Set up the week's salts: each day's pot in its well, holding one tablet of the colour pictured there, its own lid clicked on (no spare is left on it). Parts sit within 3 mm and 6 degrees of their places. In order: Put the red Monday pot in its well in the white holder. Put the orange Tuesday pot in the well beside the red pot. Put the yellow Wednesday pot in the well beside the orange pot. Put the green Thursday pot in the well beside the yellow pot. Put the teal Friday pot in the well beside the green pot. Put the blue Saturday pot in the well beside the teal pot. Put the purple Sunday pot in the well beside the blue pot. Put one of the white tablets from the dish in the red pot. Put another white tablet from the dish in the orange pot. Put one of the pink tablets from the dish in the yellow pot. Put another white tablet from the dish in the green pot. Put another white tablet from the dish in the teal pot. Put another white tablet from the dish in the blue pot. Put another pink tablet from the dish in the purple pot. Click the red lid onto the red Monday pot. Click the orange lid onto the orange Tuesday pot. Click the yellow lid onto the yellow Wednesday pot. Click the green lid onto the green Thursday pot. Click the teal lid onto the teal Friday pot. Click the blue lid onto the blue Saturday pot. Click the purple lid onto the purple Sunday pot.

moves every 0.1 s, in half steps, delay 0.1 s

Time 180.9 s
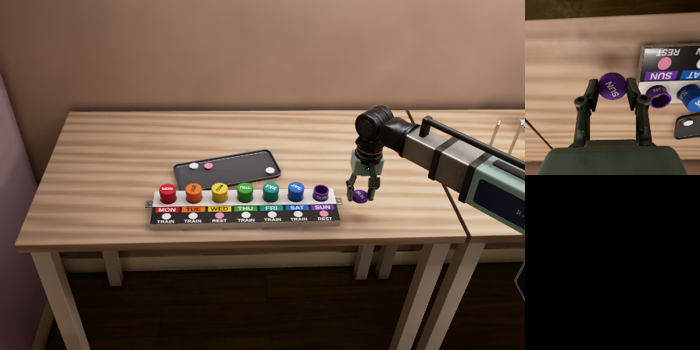C540 R570732509500600500400500495042e587674491

R390482554
R413494542
R447502526
hold
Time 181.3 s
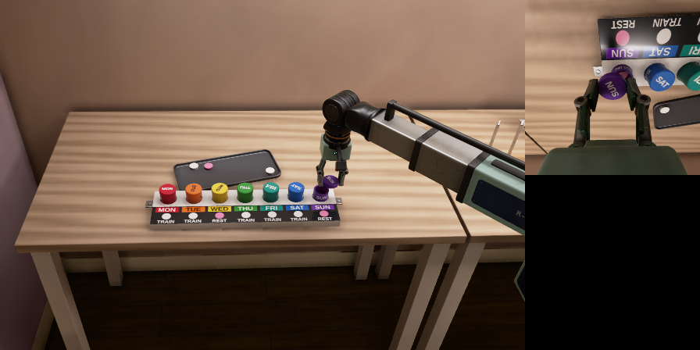C540 R552728518500600500400500495042e570671500

hold
hold
hold
R499520502
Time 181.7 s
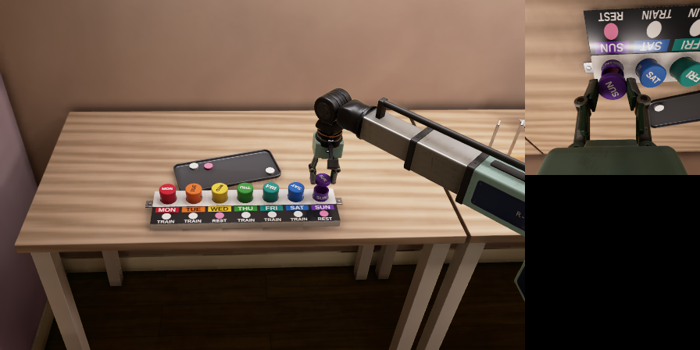C540 R549728520500600500400500495042e567671502

R500538500
R500546500
R500544500
R500538500
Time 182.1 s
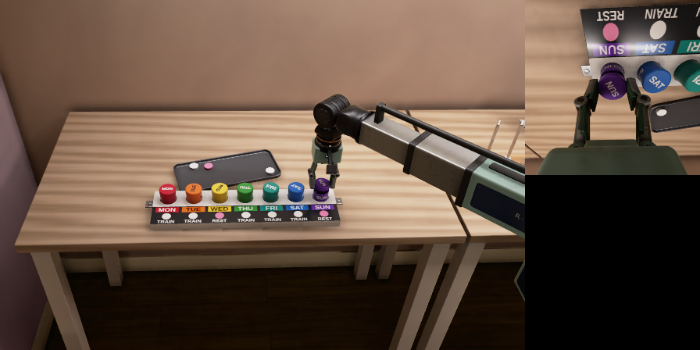C540 R549733520500600500400500495042e566675502

R500534500
R500528500
hold
R498516499
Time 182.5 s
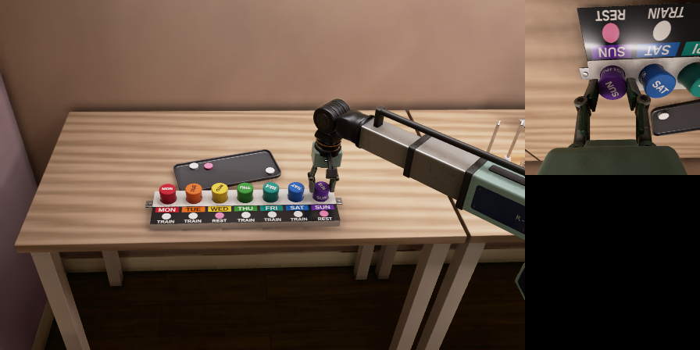C540 R549736520499600500400499495042e566678502

R498500499
R498490499
R500484500
R500482500
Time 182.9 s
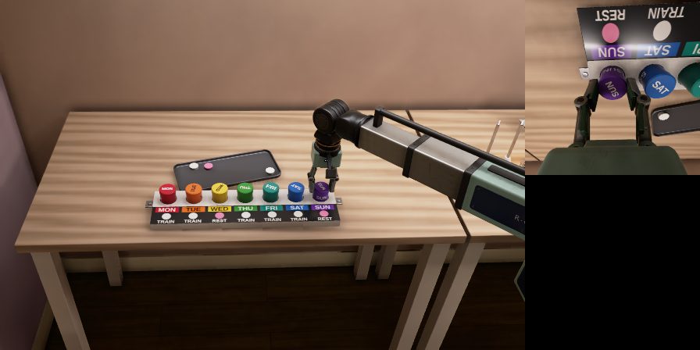C540 R549736520500600500400500495042e566678502

hold
hold
hold
hold
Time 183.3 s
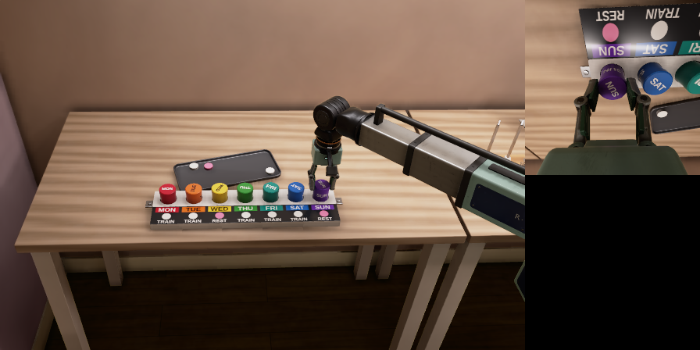C540 R549734520500600500400500495042e566676502

hold
R500508500
R500516500
R500518500
R500516500500500500513
hold
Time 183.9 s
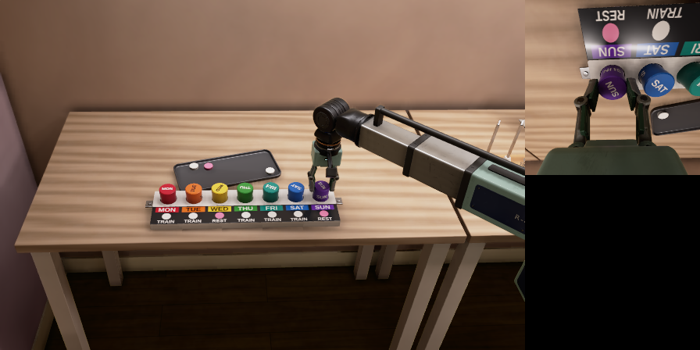C540 R549736520500600500400500495042e566677502

hold
hold
hold
hold
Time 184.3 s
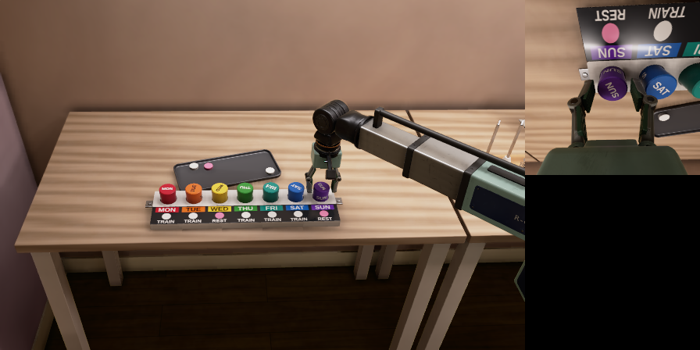C540 R549737520500600500400500495056e566678502

R500482500
R500460500
R500426500
R500398500500500500524
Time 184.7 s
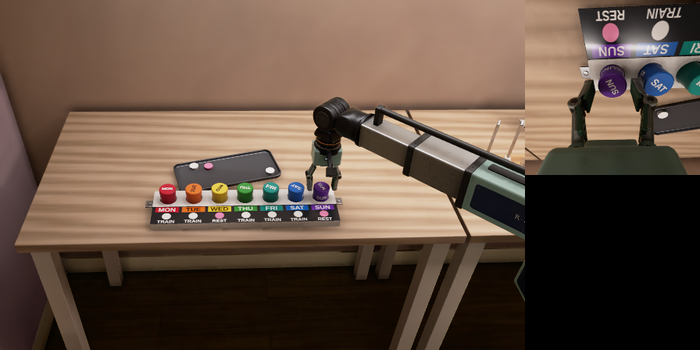C540 R549733520500600500400500495056e566677502

R500380500
R500376500
R500390500
R500414500
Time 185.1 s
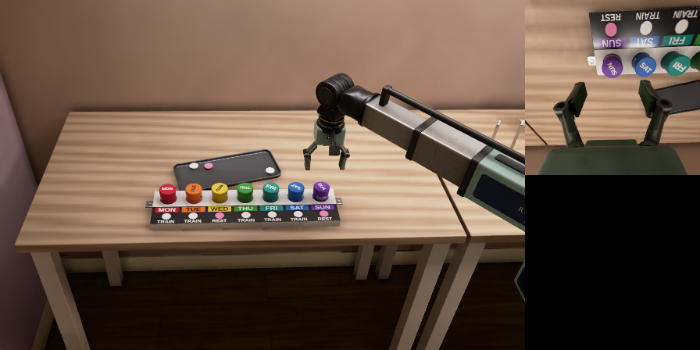C540 R549716520500600500400500495080e566663502

R500446500
R500472500
hold
hold
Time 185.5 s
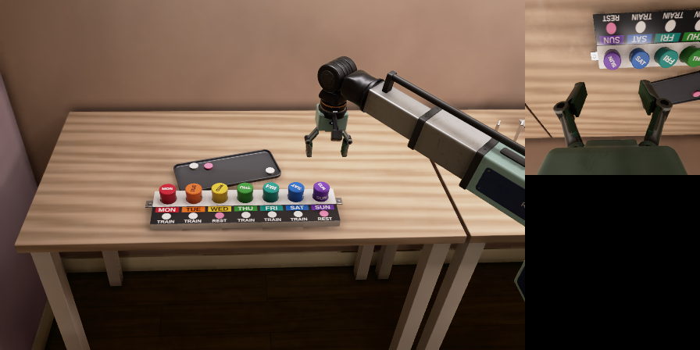C540 R549707520500600500400500495079e566653502

hold
hold
hold
hold
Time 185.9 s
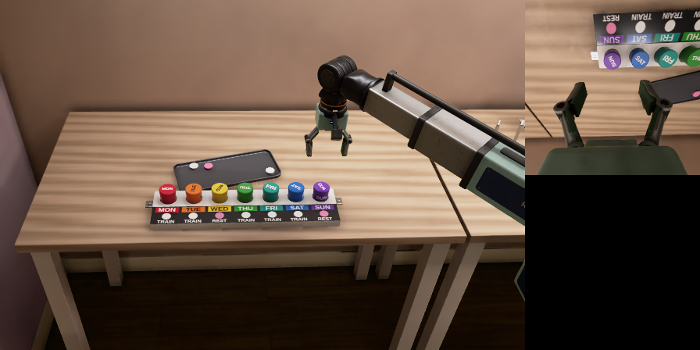C540 R549707520500600500400500495079e566653502

hold
hold
hold
hold
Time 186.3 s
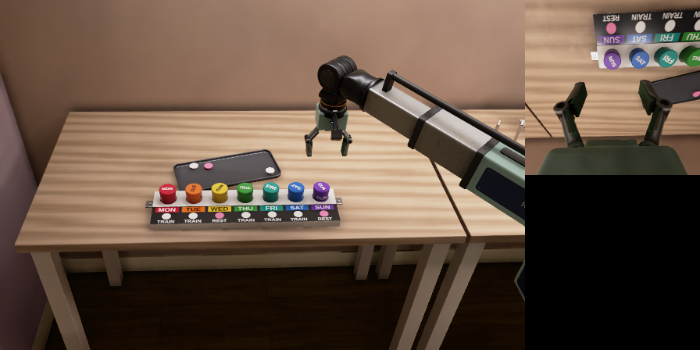C540 R549707520500600500400500495079e566653502

done
